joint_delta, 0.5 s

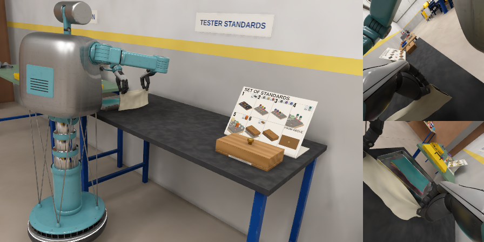R joints 82 56 -81 92 102 -60 -42, 509 -246 147, 3 -8 -100, 31 95 -7, 1, tips 15 40 123, 19 55 124, 4 56 124. L joints 79 -1 -86 91 88 -56 -22, 318 -179 146, -3 -7 -100, 31 95 -8, 0, tips 15 -40 123, 20 -55 123, 3 -51 126. Torso joints 350. Base. Camera -1222 -1170 548, 89 33 -30, 37 -93 8

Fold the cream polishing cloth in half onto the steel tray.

R525380477437424472532499t503521491i501485494m501494497 L456595525544509541457500t503477490i499510496m502509495
